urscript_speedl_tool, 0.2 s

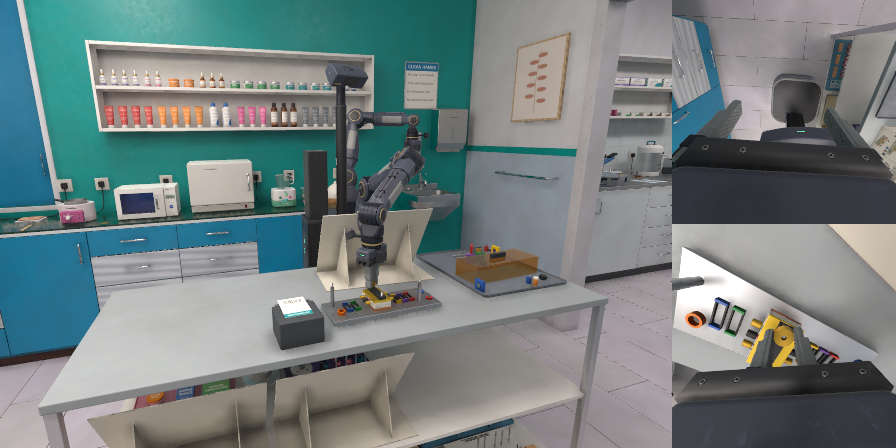R 108 460 1114, 0 100 0, 60 0 80, 25. L 417 152 2079, 0 100 0, 26 0 -97, 110. Base. Camera 537, 0 23 97, 100 1 0

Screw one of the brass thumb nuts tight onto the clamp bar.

speedl(in_tool([-0.001, -0.001, -0.005, -0.01, 0.04, 0.11]), a=5) # right
rq_move(163) # right
speedl(in_tool([0.000, 0.000, 0.000, 0.00, 0.00, 0.00]), a=5) # left
rq_move(0) # left
set_base([0.000, 0.000, 0.00])
